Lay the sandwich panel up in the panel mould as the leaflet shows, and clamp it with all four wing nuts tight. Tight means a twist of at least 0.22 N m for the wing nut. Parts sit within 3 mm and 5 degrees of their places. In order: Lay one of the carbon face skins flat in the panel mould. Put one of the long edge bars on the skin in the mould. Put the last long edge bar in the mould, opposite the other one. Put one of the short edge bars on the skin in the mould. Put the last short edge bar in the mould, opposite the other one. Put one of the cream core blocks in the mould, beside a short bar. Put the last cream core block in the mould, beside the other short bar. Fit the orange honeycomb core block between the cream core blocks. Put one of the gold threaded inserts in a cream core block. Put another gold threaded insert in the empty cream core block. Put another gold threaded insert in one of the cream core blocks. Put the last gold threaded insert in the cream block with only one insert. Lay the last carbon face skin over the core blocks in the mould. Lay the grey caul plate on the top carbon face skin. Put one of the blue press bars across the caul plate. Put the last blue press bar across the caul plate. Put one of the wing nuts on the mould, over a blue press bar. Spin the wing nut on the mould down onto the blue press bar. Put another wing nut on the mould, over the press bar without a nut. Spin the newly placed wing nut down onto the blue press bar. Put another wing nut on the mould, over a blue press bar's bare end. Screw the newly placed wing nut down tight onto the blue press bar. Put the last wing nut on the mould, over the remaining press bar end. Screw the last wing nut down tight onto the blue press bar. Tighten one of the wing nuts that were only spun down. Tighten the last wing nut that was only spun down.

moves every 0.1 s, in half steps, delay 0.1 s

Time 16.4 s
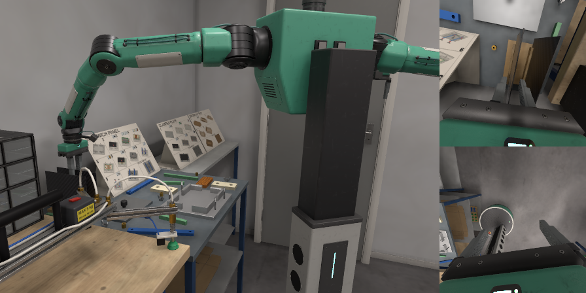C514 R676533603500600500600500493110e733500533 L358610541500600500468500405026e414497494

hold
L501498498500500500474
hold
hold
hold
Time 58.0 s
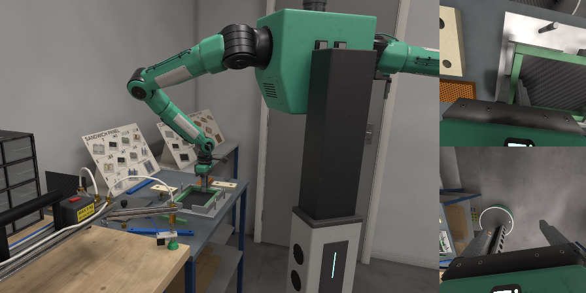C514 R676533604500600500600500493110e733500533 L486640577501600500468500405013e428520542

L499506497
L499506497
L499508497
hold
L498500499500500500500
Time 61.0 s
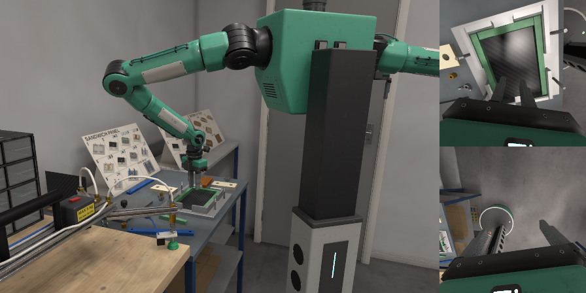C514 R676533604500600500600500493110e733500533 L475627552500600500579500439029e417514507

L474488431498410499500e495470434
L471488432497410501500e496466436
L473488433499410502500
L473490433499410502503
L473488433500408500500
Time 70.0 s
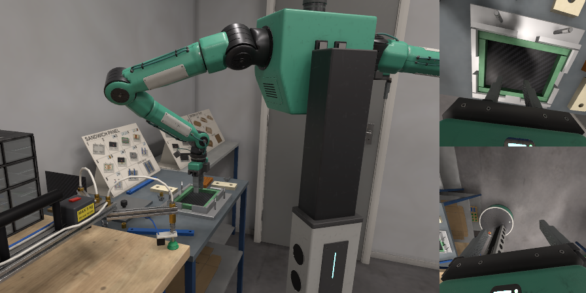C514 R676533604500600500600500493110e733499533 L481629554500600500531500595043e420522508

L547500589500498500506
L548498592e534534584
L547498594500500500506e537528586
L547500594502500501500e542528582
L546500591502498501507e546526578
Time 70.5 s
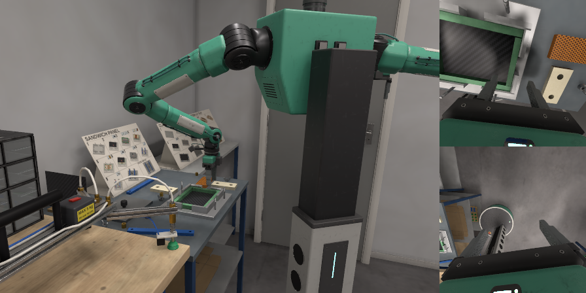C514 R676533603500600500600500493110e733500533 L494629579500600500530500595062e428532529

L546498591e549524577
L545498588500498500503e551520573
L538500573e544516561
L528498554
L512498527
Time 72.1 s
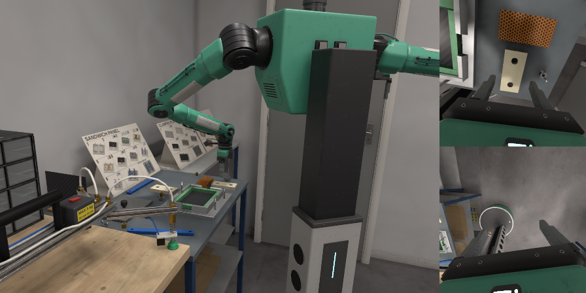C514 R676533604500600500600500493110e733500533 L508629606500600500528500596072e443539550

L500538496502498501500
L500550496
L499550497
L499540497
L500526496
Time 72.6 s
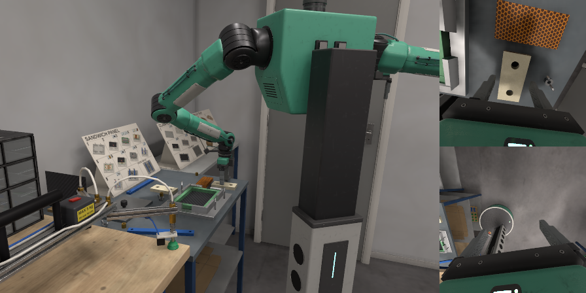C514 R676533604500600500600500493110e733500533 L508640606499600500527500596072e446543550

L499512497
hold
hold
L498498499500500500460
L498498499500500500460
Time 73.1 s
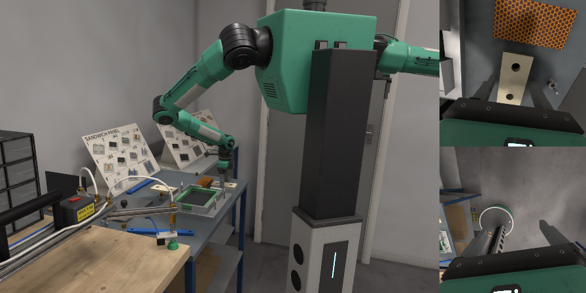C514 R676533604500600500600500493110e733500533 L508643606499600500527500596071e447545550

L499498497500500500460
L499498497500500500490
L499498497500500500490
L498498499500500500490
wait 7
L497498496
hold
hold
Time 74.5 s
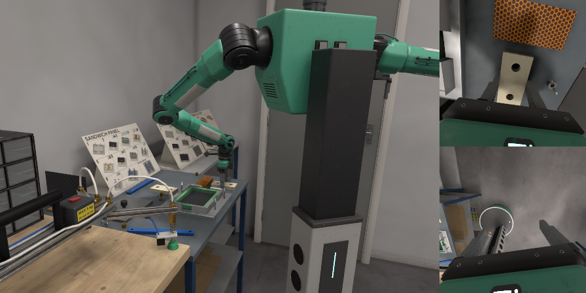C514 R676533604500600500600500493110e733500533 L508642606499600500527500596054e447545550

L499498497
hold
L499494497
L497474496
L493450492e478472499
L477442467
L460446439500502500500
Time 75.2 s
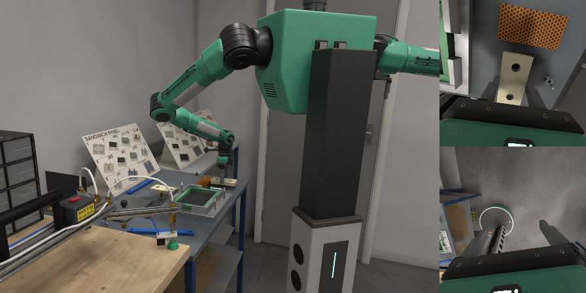C514 R676533604500600500600500493110e733500533 L507635605499600500527500596054e445542549

L446458420501504498500
L440466415
L439474412498502499500
L439476412498504499500e450456425
L441490413e456456426
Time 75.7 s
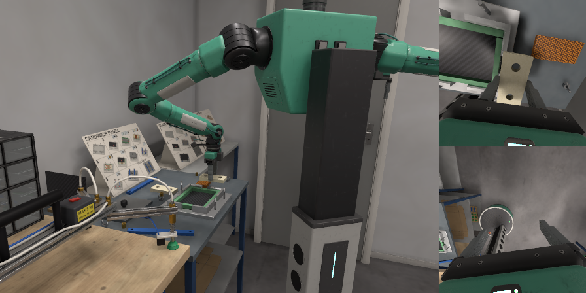C514 R676533603500600500600500493110e733499532 L493626584500600501530499595054e430532532

L445504417500502500500
L462526440
L479540468
L492534486
L497516494500502500500
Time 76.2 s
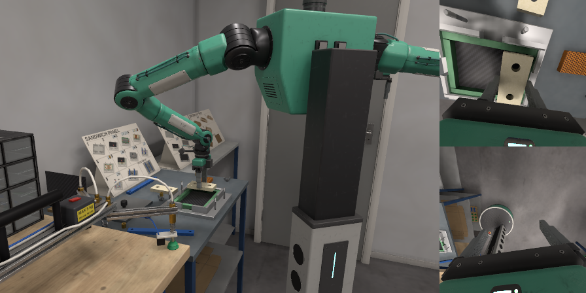C514 R676533603500600500600500493110e733500533 L482631569500600500532500595054e423527518

L498506495
L498504495500500500500
hold
hold
hold
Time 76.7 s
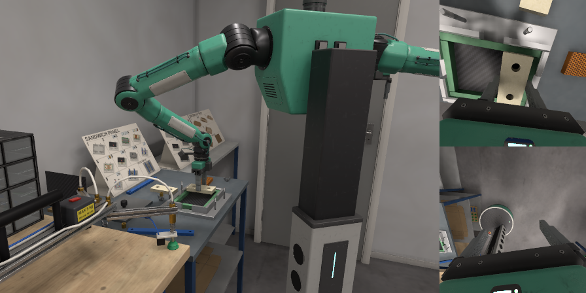C514 R676533604500600500600500493110e733500533 L482633569500600500532500595054e423528517

hold
hold
hold
L504500497502500505500
L505502498503500511500
L505506498504500509500
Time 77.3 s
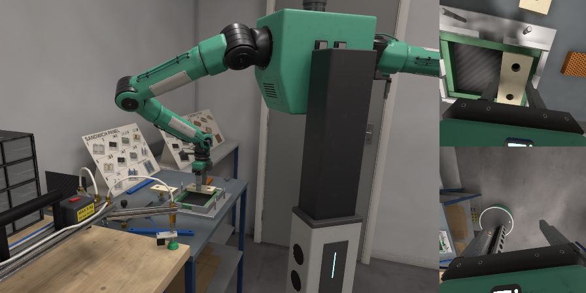C514 R676533604500600500600500493110e733500533 L482633569497600501532500595054e423528517

L501506498
L501506498
L502504496
L502506496
L500506496
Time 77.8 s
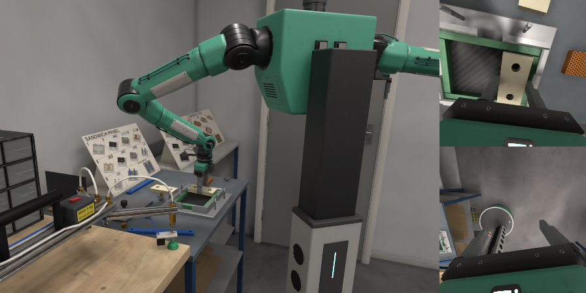C514 R676533604500600500600500493110e733500533 L483635569494600502532500595054e424530518

L499508497497500496500
L498508499498500492500
L498506499499500493500
L498504499
L499504497499500497500
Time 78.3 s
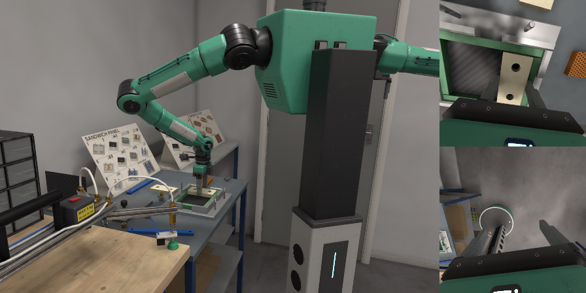C514 R676533604500600500600500493110e733500533 L483637569498600501532499595054e425530518

L501506498
L499508497
L499508497499500502500
L499498497
hold
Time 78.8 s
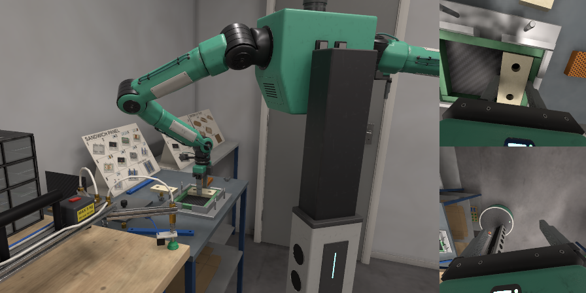C514 R676533604500600500600500493110e733500533 L483637569499600501532499595054e425530518

hold
hold
L499500497
hold
L500500500
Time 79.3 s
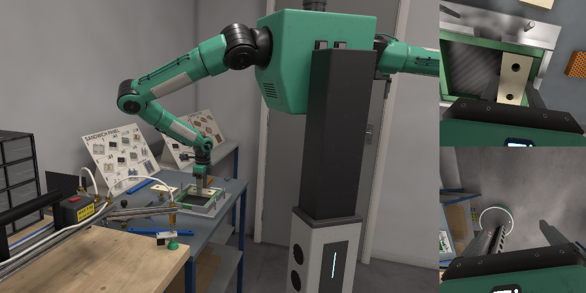C514 R676533604500600500600500493110e733500533 L483637569499600501532499595054e425531518

L503498504
L502498505500500500510
L501498503500500500509
hold
hold
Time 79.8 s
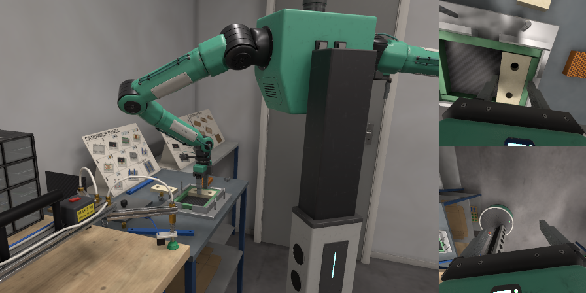C514 R676533604500600500600500493110e733500533 L483637570499600501532500595063e425531519

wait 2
L497476501
L489456503500500500503
L458458514
L424478527500502500500
L406490535
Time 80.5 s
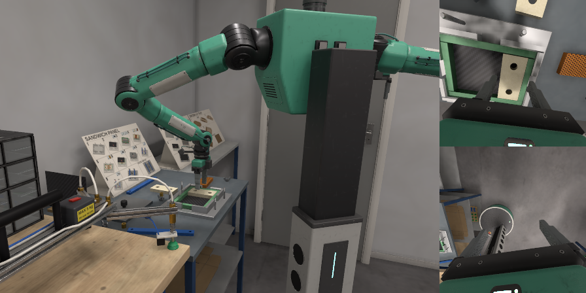C514 R676533604500600500600500493110e733500533 L479631571499600501532500595066e423527517

L402496538501502498503e487466495
L403498536499502497500
L402498538
L403498536500502500500
L407498533502504501503
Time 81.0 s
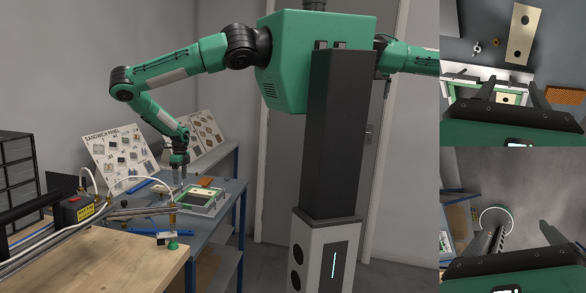C514 R676533604500600500600500493110e733500533 L454629581500600500534500594069e419519515

L423498528
L443498521
L469498510500500500500
hold
hold
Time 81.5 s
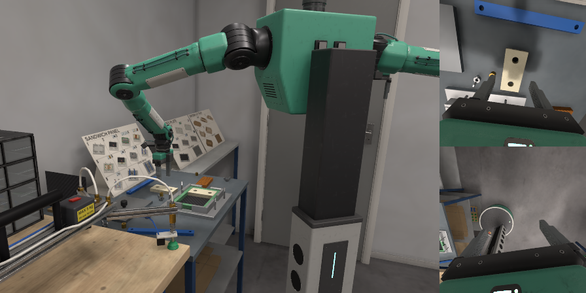C514 R676533604500600500600500493110e733500533 L437629588500600500535500594072e419518516

hold
hold
hold
L501500498
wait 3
L501518498500500500495
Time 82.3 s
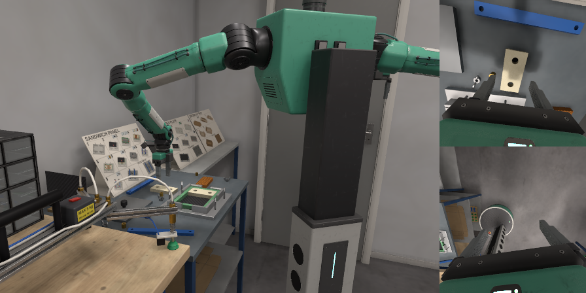C514 R676533604500600500600500493110e733500533 L437629588500600500535500594072e419518516

L503538499502500501493
L503550499
L501550498
L499538497
L501524498
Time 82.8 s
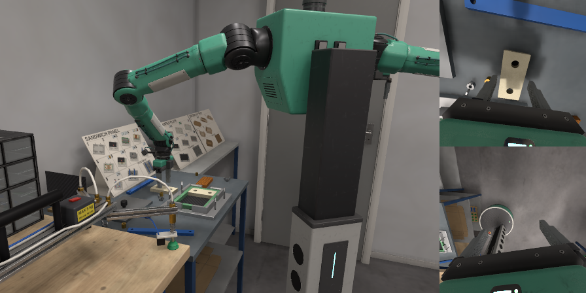C514 R676533604500600500600500493110e733500533 L437639588500600500535500594065e422523519

L501510498
hold
L499498497
L499498497499500502460
L501500498499500502460
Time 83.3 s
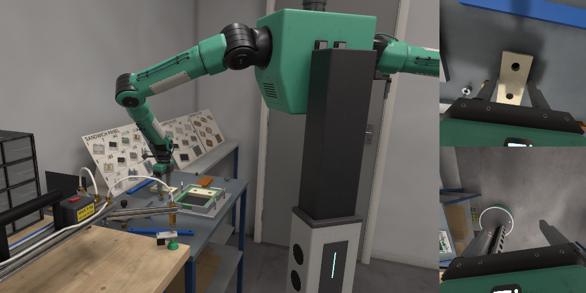C514 R676533604500600500600500493110e733500533 L437642588500600501535500594065e423525520

L503500499500500500460
L501500498500500500490e500496504
L499498497500500500490e499496506
L499498497500500500490
hold
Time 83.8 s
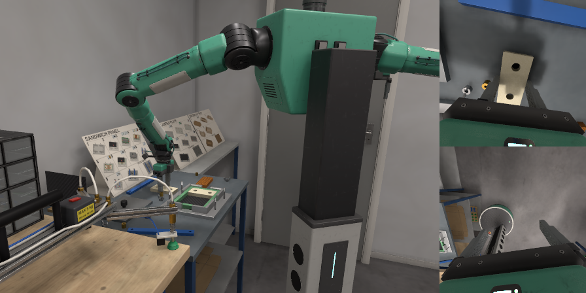C514 R676533604500600500600500493110e733500533 L437642588499600500535500594054e423525521

hold
L501500498
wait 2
L500474500
L501446498
L505420491
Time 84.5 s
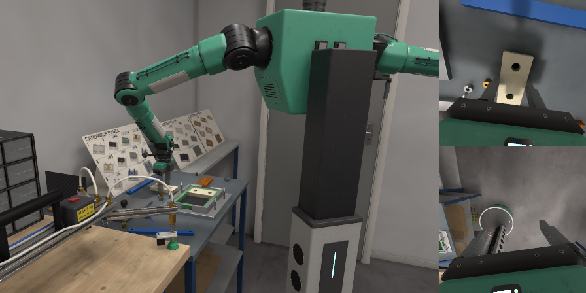C514 R676533604500600500600500493110e733500533 L437639588499600500535500594054e422524520

L516410479
L536426456
L554452434
L566478417499498497500
L568492414e495484463
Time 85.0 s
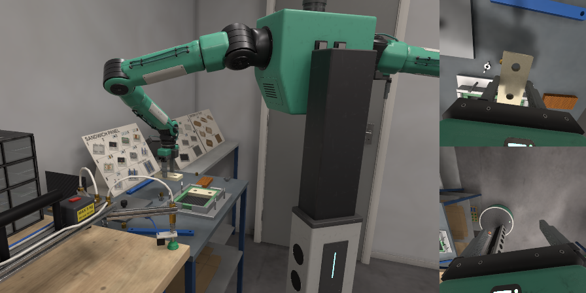C514 R676533603500600500600500493110e733500533 L445622578499600501535500594054e417514509

L569500415
L570500418498498499500
L569500415
L569502415
L566516417501498498500
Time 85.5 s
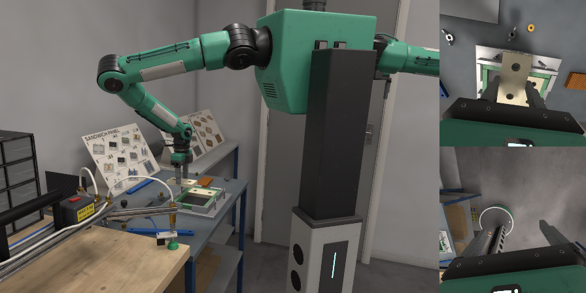C514 R676533604500600500600500493110e733500533 L463622556499600500534500594054e416511499

L559530425
L541542450e507526508
L521546475
L506534494
L503518499
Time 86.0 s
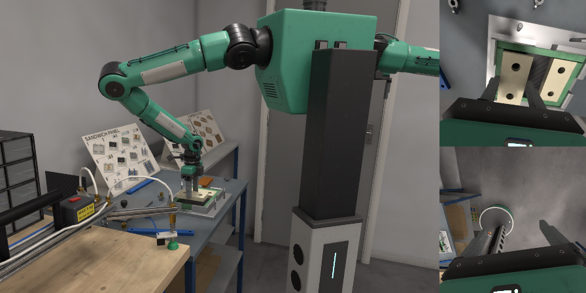C514 R676533604500600500600500493110e733499533 L474631543500600500533500594054e418517498

L502506501
L501504498
hold
L500500500
hold
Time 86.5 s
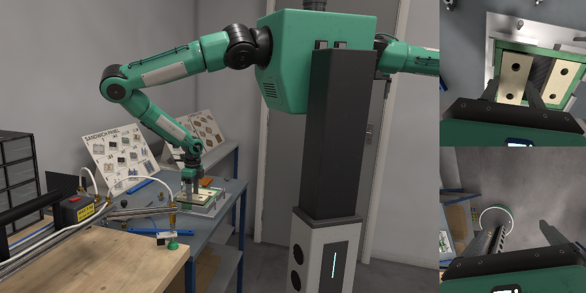C514 R676533603500600500600500493110e733499533 L474633543500600500533500594054e418519499

hold
hold
hold
L499498497500498504500
L496500498501498510500
L496502498502498508500
